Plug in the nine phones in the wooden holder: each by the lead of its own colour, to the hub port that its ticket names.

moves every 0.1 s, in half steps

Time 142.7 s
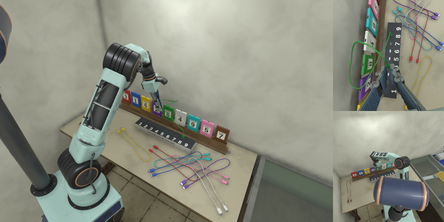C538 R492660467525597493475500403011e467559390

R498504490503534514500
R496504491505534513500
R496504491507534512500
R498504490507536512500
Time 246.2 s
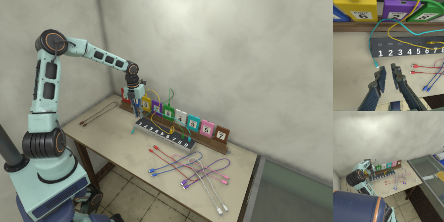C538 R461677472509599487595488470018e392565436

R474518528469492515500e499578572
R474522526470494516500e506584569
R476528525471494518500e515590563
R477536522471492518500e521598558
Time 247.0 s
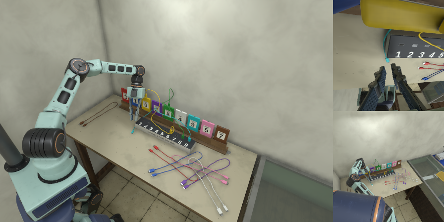C538 R452691481491585448598499482018e397605460

R498528494
R501512497
hold
hold
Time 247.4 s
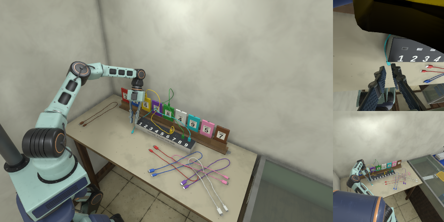C538 R452695480490585448598500482018e397608461

R497508488507500497500
R494518474514500497500
R491524467518498497500
R492530469520498496500
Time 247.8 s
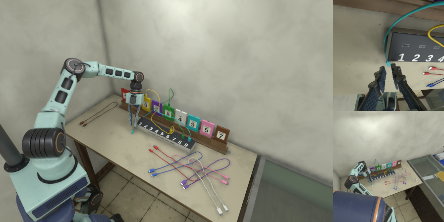C538 R451698475492589456598500483018e391602460

R494532474514500497500
R496530484
R498524494
R499516498
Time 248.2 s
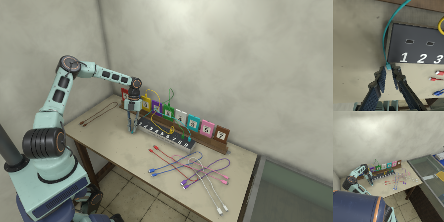C538 R450705472493592461598500483018e388600459

R499508498
hold
hold
hold
R501500502500500500482
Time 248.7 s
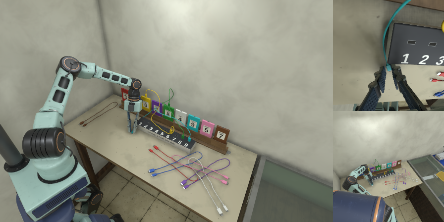C538 R450706471493592461598500483018e388601459

hold
hold
hold
hold
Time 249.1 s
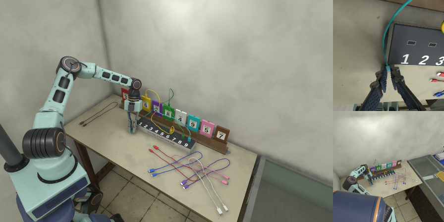C538 R450706472493592461598500483011e388601459

hold
hold
hold
R504480499
R506456498
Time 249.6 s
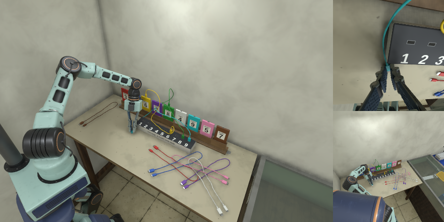C538 R450704471493592461598500483011e388600459

R509434496502500499500
R512416497504500499500
R514404497507502497500
R516396496512504497500
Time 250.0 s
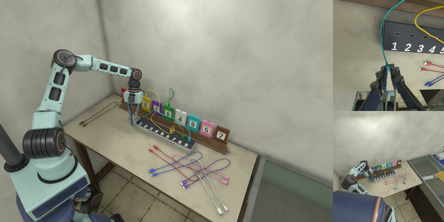C538 R453687471494593465598499482011e387590454

R515396494512504497500
R517394493514504497500
R520396492516504498500e504432451
R525398492518504497500e510436449
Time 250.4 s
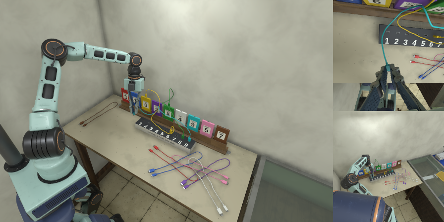C538 R456664470495597476598499479011e386575445

R533400491519506494500e510444449
R541404490519506494500e513452452
R551408488521506494500
R559412487523506493500
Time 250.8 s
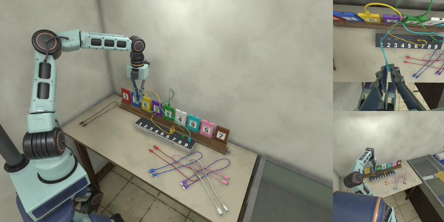C538 R465643468499600492597499475011e389564434

R565422485524506495500
R575426483525506492500
R581436482527508491500
R585442481526508490500
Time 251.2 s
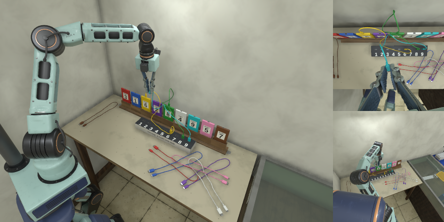C538 R481627465503599511595500470011e397558426

R593450480528508489500
R598456480528508489500
R600460479528508489500
R598466480527508487500
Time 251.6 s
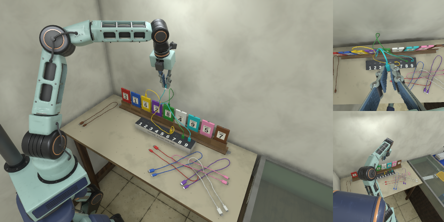C538 R502617460511595530593500464011e408556421

R598466480527508487500
R601464479527508487500
R603468478527506487500
R600474481526506485500
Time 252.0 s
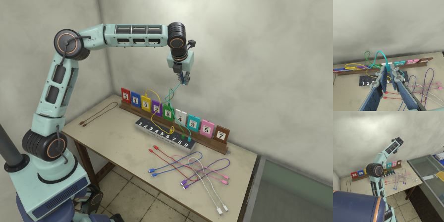C538 R524609456521586547591500459011e422558417

R603482482526508485500
R601494483525508488500
R599518484523508488500
R587542486523506487500
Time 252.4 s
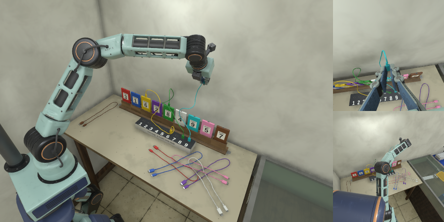C538 R546608452531574560589500455011e437564413

R560572493521506487500
R528596500519506488500
R502608506517506489500
R489610509514506492500
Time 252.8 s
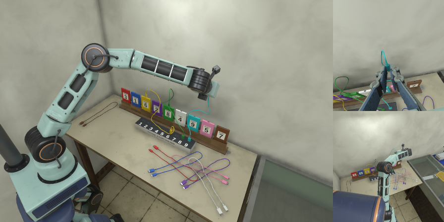C538 R554626452540560570587499451011e441567413

R474606517512504493500
R462600524510502494500
R449588534509502494500e488506524
R441576536507502495500e483506528
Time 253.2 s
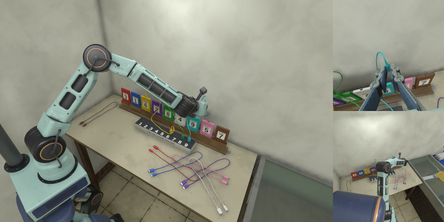C538 R547647456545551573586499448011e440568416

R450570531506502498500
R467564520
R485550510
R495536504
